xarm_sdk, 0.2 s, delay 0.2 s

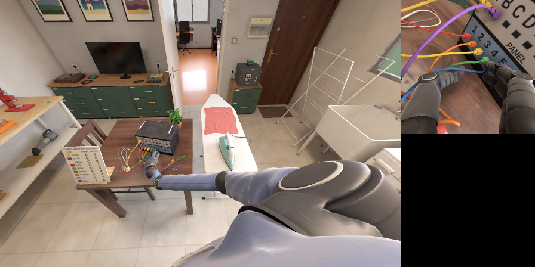R 955 -81 795, 90 -14 -41, 8 -88 47, 39, tips 0 -18 177, 15 41 176, -15 45 175. Base. Camera 125 -48 1737, 61 -39 -69, -54 -84 0
arm.set_servo_cartesian([955.3, -81.1, 795.5, 131.1, -51.3, 46.8])
arm.set_gripper_position(216)
arm.move_thumb(0.0, -17.9, 176.7)
arm.move_index(15.2, 41.2, 176.0)
arm.move_middle(-15.2, 45.2, 175.2)
base.move(0.0, 0.0, 0.0)

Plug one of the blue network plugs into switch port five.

arm.set_servo_cartesian([961.5, -87.8, 797.3, 131.9, -51.5, 46.2])
arm.set_gripper_position(242)
arm.move_thumb(0.0, -17.6, 176.9)
arm.move_index(15.2, 47.9, 177.9)
arm.move_middle(-15.2, 46.0, 178.7)
base.move(0.1, -0.1, 0.0)
